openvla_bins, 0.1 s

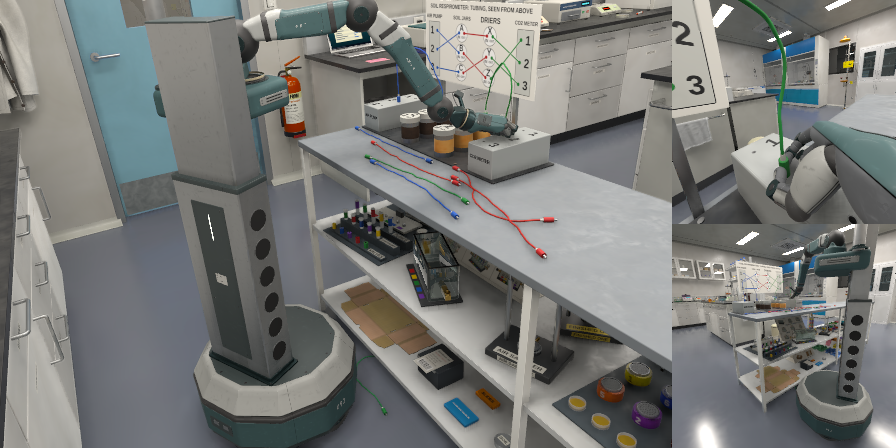R 518 -271 1668, 60 33 73, 75 8 -66, 0, tips 22 37 105, 20 60 107, 6 45 63. Base. Camera 1437, -8 -89 -44

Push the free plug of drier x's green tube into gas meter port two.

128 125 126 131 129 134 0 128 128 128 128 128 128 128 128 128 128 128 128
